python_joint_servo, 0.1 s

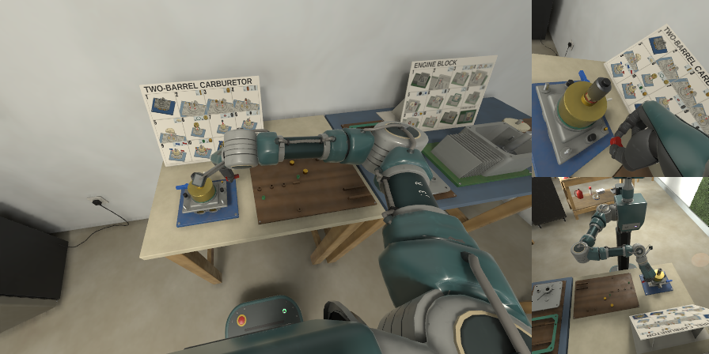R joints 80 32 -87 117 48 -73 56, 496 44 94, 6 -6 -100, 85 53 2, 3, tips 16 34 124, 17 58 125, 6 45 63, -10 42 56, -22 42 51. Torso joints 680. Base. Head -10 52. Camera 128 -16 546, 60 -11 -79, -17 -98 0
arm.servo_j([1.397, 0.554, -1.518, 2.050, 0.830, -1.279, 0.977])
arm.gripper.move(0.003)
arm.move_thumb(0.016, 0.034, 0.124)
arm.move_index(0.017, 0.058, 0.125)
arm.move_middle(0.006, 0.045, 0.063)
arm.move_ring(-0.010, 0.042, 0.056)
arm.move_little(-0.022, 0.042, 0.051)
torso.move(0.680)
base.move(0.000, 0.000, 0.000)
head.move(-0.175, 0.908)

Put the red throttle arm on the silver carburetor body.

arm.servo_j([1.381, 0.434, -1.521, 1.979, 0.757, -1.398, 1.136])
arm.gripper.move(0.000)
arm.move_thumb(0.017, 0.043, 0.122)
arm.move_index(0.018, 0.050, 0.123)
arm.move_middle(0.006, 0.045, 0.062)
